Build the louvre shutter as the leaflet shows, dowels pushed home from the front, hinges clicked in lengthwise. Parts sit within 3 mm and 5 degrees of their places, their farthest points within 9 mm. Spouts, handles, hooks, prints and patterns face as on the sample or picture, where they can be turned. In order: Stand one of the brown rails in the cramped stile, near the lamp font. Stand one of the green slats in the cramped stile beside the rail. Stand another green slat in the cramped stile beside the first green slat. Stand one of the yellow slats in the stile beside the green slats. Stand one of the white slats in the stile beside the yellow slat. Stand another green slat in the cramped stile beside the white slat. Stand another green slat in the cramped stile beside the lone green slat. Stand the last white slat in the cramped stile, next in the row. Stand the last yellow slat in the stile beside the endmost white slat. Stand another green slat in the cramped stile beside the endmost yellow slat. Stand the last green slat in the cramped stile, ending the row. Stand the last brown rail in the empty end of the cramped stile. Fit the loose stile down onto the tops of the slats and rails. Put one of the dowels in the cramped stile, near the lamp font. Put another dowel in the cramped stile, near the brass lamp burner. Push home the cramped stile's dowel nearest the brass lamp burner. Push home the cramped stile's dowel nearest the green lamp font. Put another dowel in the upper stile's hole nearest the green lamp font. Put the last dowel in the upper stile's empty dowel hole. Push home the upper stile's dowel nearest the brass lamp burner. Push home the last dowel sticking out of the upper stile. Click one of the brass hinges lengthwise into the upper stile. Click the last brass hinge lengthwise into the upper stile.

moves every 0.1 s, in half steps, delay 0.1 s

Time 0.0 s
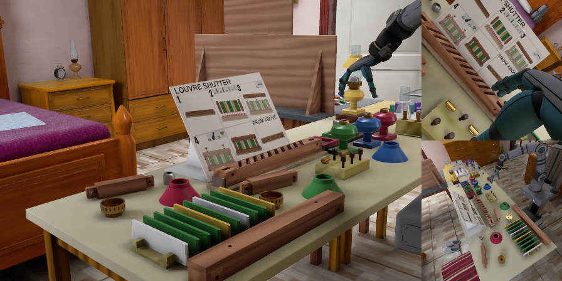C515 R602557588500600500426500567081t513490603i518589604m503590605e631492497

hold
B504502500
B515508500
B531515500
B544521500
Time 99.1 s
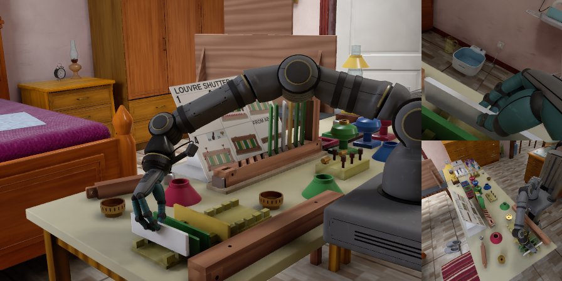C515 R468602479528591471428500431002t513532604i521546605m505547605e546535513

R512414582525512510500
R518422604531514513500
R525430615535516515500
R533438618537516515500
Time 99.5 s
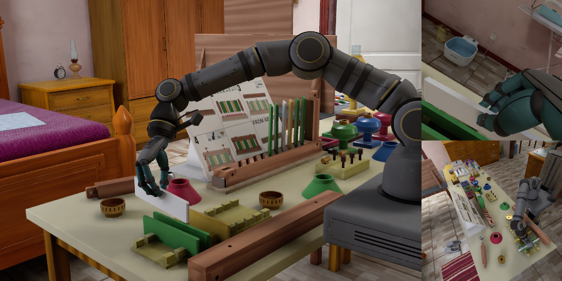C515 R469587491522596481424505435002t513532604i521546605m505547605e553522514

R541444618539516516500
R549454619541516516500
R555462618543518516500
R563472616543518516500
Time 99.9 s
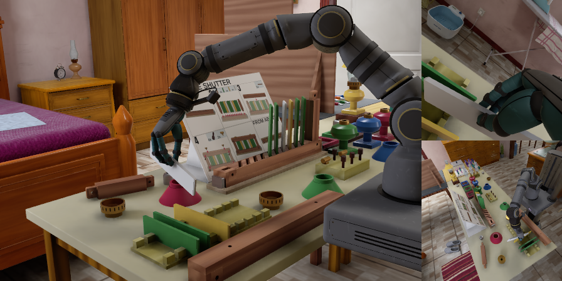C515 R475578512512599502418511444002t513532604i521546605m505547605e564509514

R568480613543518518500
R574488613541518518500
R578494610541518518500
R582500608541518516500
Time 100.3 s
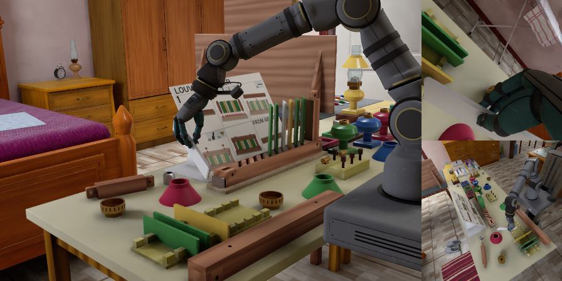C515 R486574533503596526411514457002t513532604i521546605m505547605e577499511

R584506606543518516500
R585510604543518516500
R587512605543518516500
R581512596539516516500
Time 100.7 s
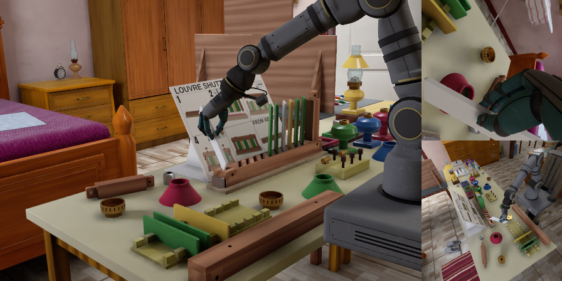C515 R500574552497587549405514471002t513532604i521546605m505547605e587494506

R576512589535516513500
R574514587535516513500
R578512594537516513500
R583512600539516516500
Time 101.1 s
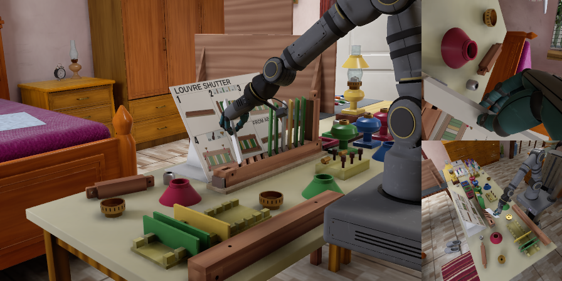C515 R514576568496574568402511483002t513532604i521546605m505547605e593492506

R584508606541516518500e530512547
R580508606541518518500e525516557
R573508601539518516500
R560512586533514513500
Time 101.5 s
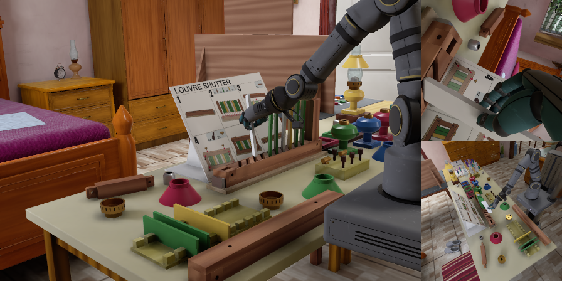C515 R528577586497555583400503494002t513532604i521546605m505547605e599494513

R541522560523510508500
R523522532514506505500
R509516513
hold
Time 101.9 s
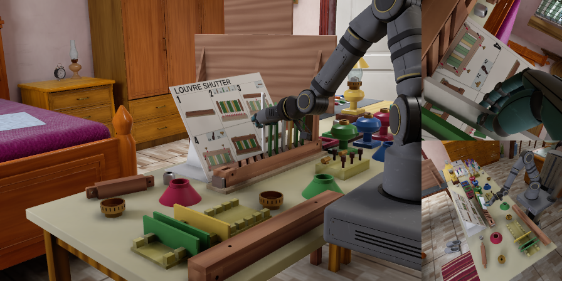C515 R537580598500541591400498501002t513532604i521546605m505547605e600498523

hold
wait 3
R498500500
hold
Rt501510497i498493498
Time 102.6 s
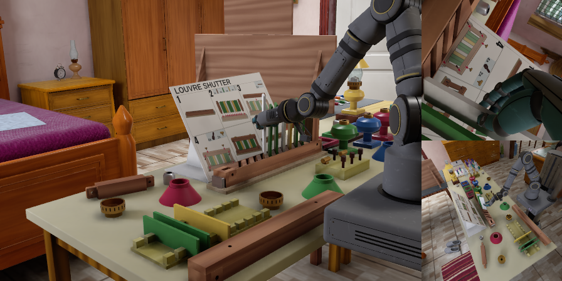C515 R537581599501541591400497502002t513532604i521546605m505547605e600499524

hold
hold
R496504504500500502500
R493508505502500502500
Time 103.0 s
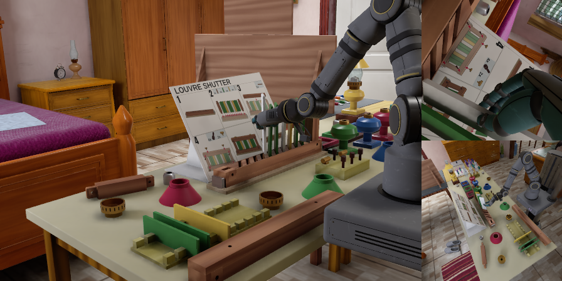C515 R537581599501541591400497502003t512531604i520546606m505547605e600499524

R493512505502500504500
R498516502
R502522498502500504500
R502530498504498504500
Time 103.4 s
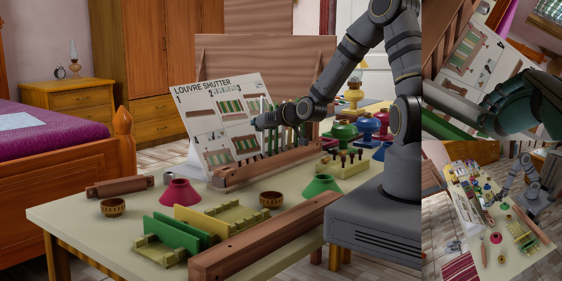C515 R536583599500540592400495502003t512531604i520546606m505547605e600500527

R502536498
R500536500
R502530502
hold
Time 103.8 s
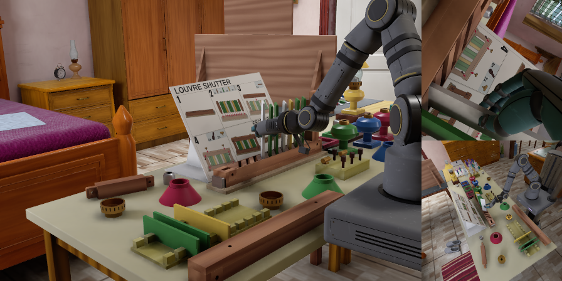C515 R536587598498538593400493501002t510531604i520546606m505547605e600504531

Rt506511496i498494497
hold
hold
hold
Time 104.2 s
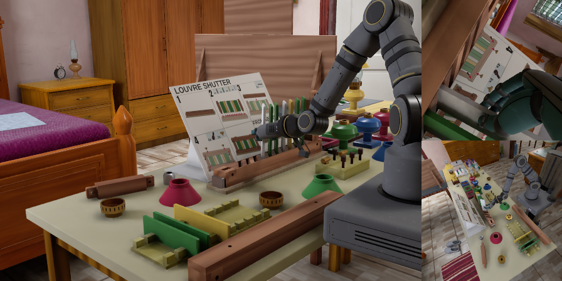C515 R536590599498539592400494501002t511531604i520546605m505547605e600505533

hold
R500502500498500500500
R500506500
R500508500496500500500
R500508502
hold
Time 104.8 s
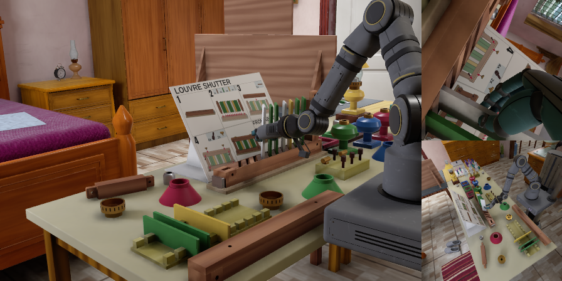C515 R536591599498540592400494501002t511531604i519546605m505547605e600506533

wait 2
Rt504508497i499495498m500496498
Rt501503499i500498499m500499499
Rt500499500i500501500m500501500
Rt500499500i500502500m500502500
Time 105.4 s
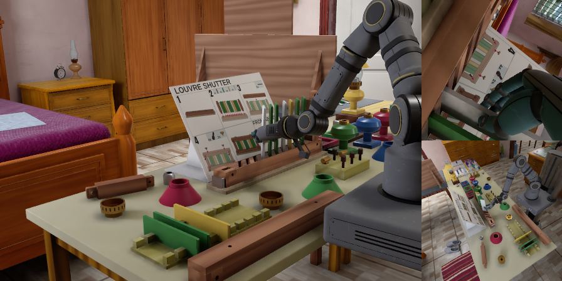C515 R536591599498540592400494501004t511531604i520546605m505547605e600506534

Rt500498500i500502500m500502500
Rt500498500i500502500m500502500
Rt500497500i500503500m500503500
Rt501498500i500504500m500503500
Ri500503500
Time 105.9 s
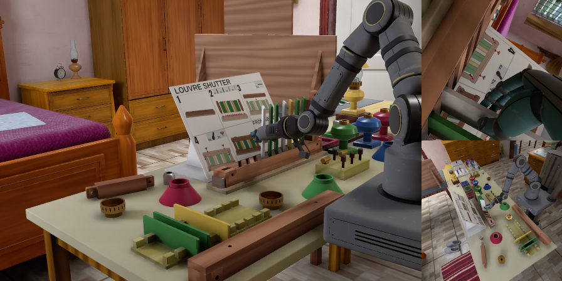C515 R536591599498540592400494501010t510528604i520550605m505550605e600506534

Rt502499500
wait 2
R498498496
R499492484
R495486465498498498500
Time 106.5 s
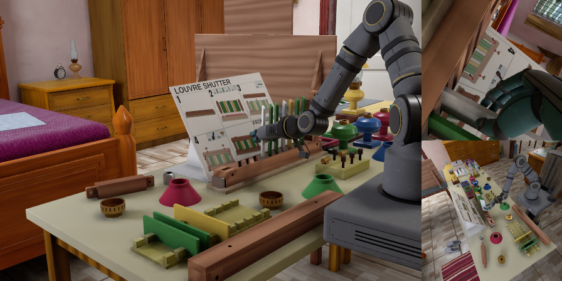C515 R536591599498540592400494501013t512526604i520552605m505552605e600506534

R485484448490496495500e499472464
R470486437483492492500
R454492433473488487500
R442500430465486485500
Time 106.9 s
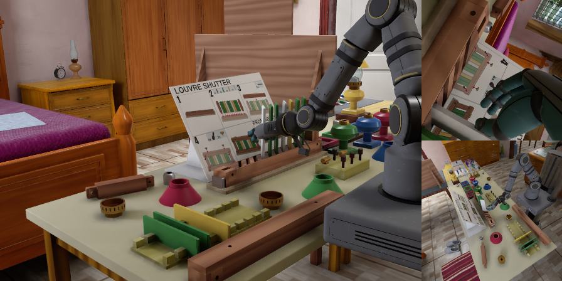C515 R533589590497546589400497498013t512526604i520552605m505552605e599502528

R436502432461484482500
R436504430461482482500
R438504430461482482500
R440506428459482484500
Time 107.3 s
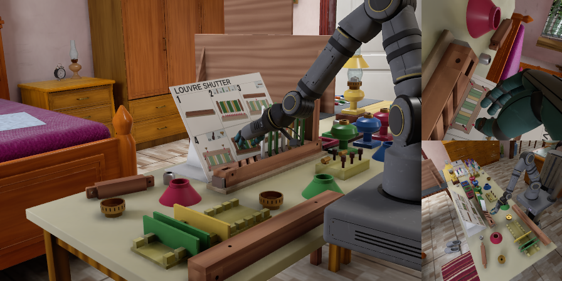C515 R522590577495564576401505488013t512526604i520552605m505552605e596498521

R442504428459482484500
R445504427459482484500
R447504425461482482500
R449506423461484482500
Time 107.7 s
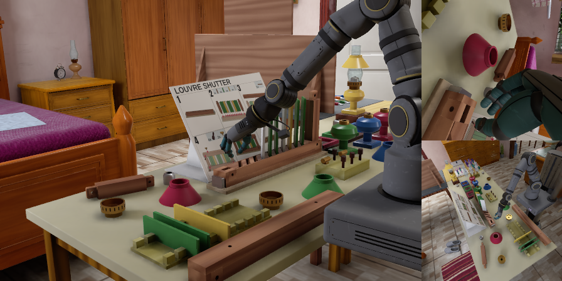C515 R512591564495581558404511476013t512526604i520552605m505552605e592497518

R451506421459484482500
R455506421459484482500
R457506420459482482500e463518511
R459508418461482482500e463522513
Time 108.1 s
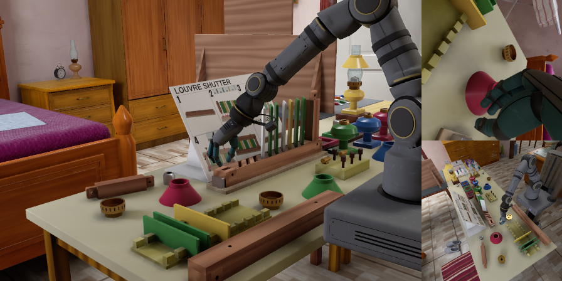C515 R504593550499593537408514464013t512526604i520552605m505552605e586498518

R462508416461482484500e460526516
R464508416461482484500
R468508415459482484500
R468508413459484482500
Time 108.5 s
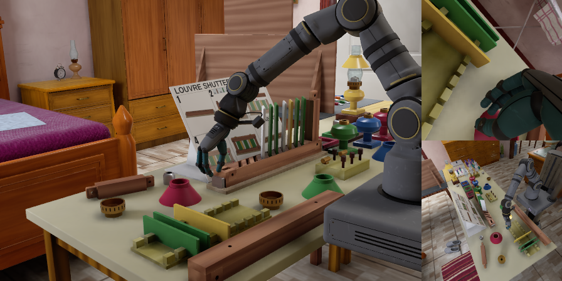C515 R497594534506599515414513451013t512526604i520552605m505552605e579502520

R472508411459484482500
R474508411459484482500
R477508407459482484500
R479510408461482484500
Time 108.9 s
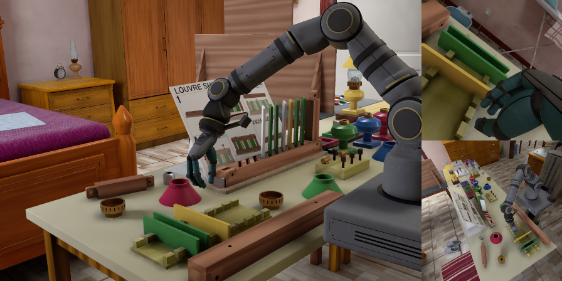C515 R493596518516598492420509440013t512526604i520552605m505552605e572509524

R482516412463484485500
R485522422467486487500
R491528443477490490500
R495532467486494495500
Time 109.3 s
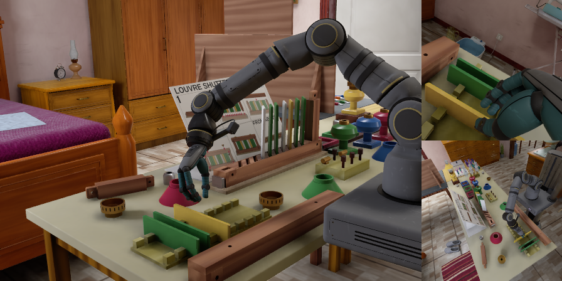C515 R490599503527593474427502432013t512526604i520552605m505552605e564518526

R499524486
hold
hold
hold
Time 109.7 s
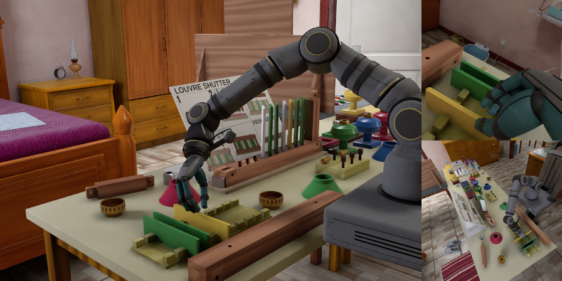C515 R489603499529591471428500430013t512526604i520552605m505552605e560522527

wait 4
R502498502
hold
hold
R502510500
R502520500
R502530500
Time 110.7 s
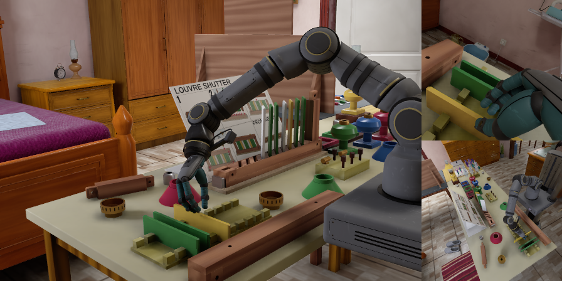C515 R489603500528591471428500430013t512526604i520552605m505552605e561522527

R502528502
R502520502
hold
hold
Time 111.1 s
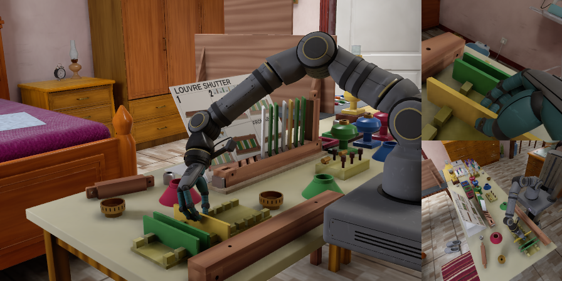C515 R490608500528591471428500430013t512526604i520552605m505552605e559525528

Rt500502500i500497500m500497500
R500500500t500504500i500495500m500495500
hold
Rt500504500i500495500m500495500
Rt500503500i500495500m500495500
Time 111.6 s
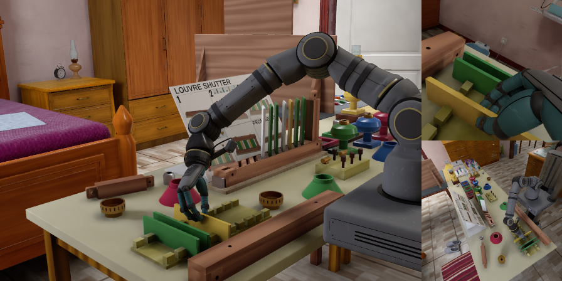C515 R489608500528591471428500430007t513529604i520548605m505548605e559525528

Rt500499500i500494500m500499500
Rt500502499i500499499m500499499
Rt501507498i499498498m500497498
Rt501513496i499497497m500495497
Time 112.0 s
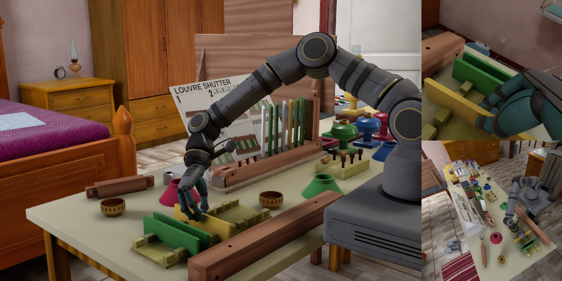C515 R489608499528591471428500430005t512528605i520545606m505546606e559525528

hold
Ri499495499
Rt501510497m499495498
hold
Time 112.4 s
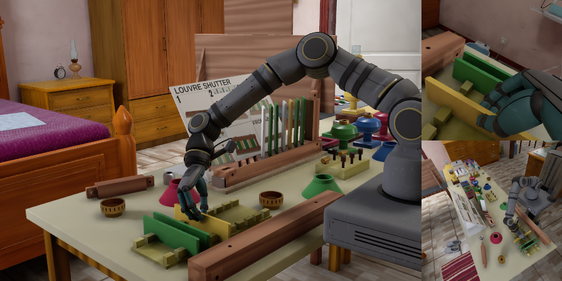C515 R489608500528591471428500430003t513531604i520546605m506546605e559525528

Ri499495498
hold
hold
R502478502
R502454502
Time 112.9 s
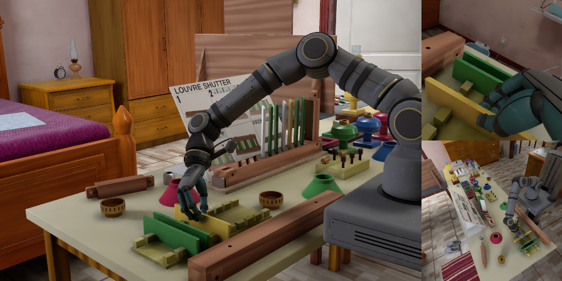C515 R489608499528591471428500430003t513531604i520546605m505546605e559525528

R503430510502502502500
R504422522508504503500
R506428547517508508500
R510440569527512511500
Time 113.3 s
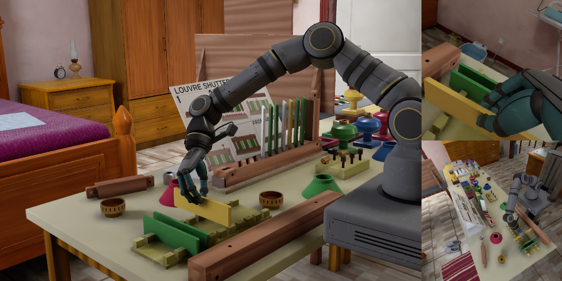C515 R490597502527593473427501431003t513531604i520546605m505546605e562519527

R512452587535516515500
R515460596539516516500
R519464598541516516500
R523466597541516516500
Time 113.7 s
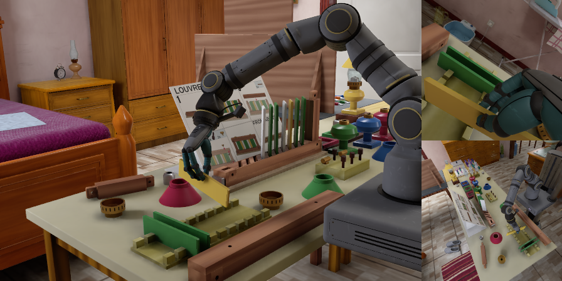C515 R491589517517598491421508439003t513531604i520546605m505546605e570510524

R525468597541518518500
R527470595541518518500
R530472591541518516500
R532476589541516516500
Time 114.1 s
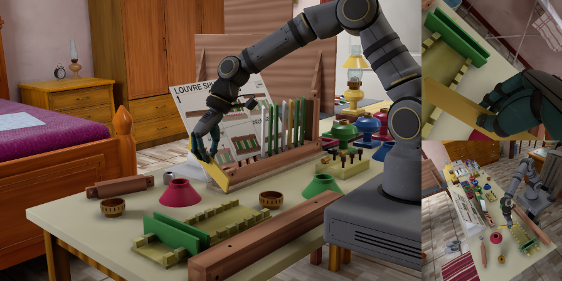C515 R495584534507599513414513450003t513531604i520546605m505546605e579502519

R534478590541516516500
R536480588541518518500
R540482586541518518500
R542486584541518516500
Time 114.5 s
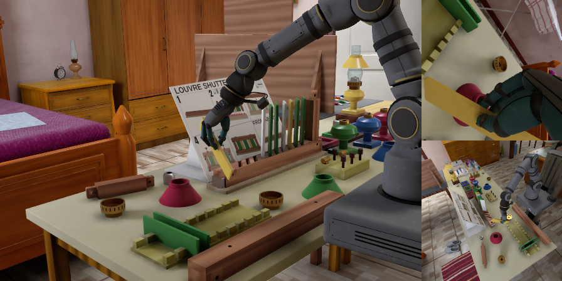C515 R501580550500593536408514463003t513531604i520546605m505546605e585497514

R545488583541518516500
R547490581541518516500
R551492579543518516500
R553494579543518516500
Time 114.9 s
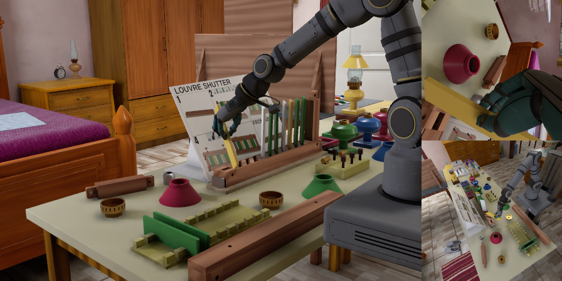C515 R509578565496581558404513477003t513531604i520546605m505546605e590494510

R555496579541518516500
R557500578541516518500e520502518
R559502576541516518500e518504526
R562504572541516518500e513508531
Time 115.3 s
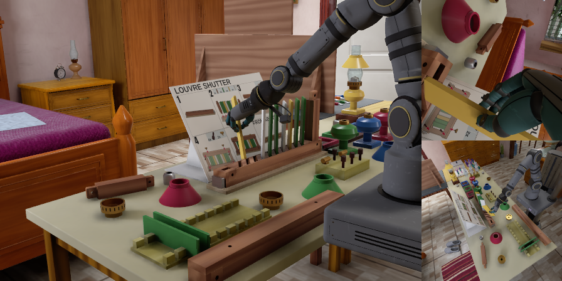C515 R518577579496564577401507489003t513531604i520546605m505546605e593493509

R560508568539516516500e507512535
R557514560535516513500e502516542
R542522544525512510500
R526524527515508507500
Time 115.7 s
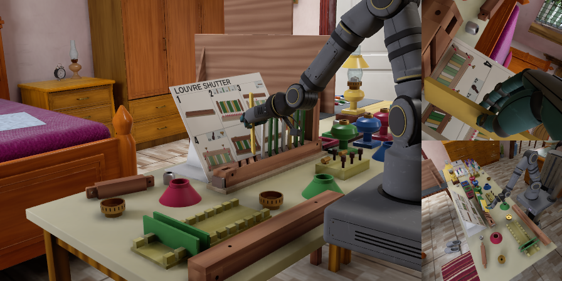C515 R528578590499545589400499499003t513531604i520546605m505546605e595495515

R511520513508504503500
hold
hold
R500500500
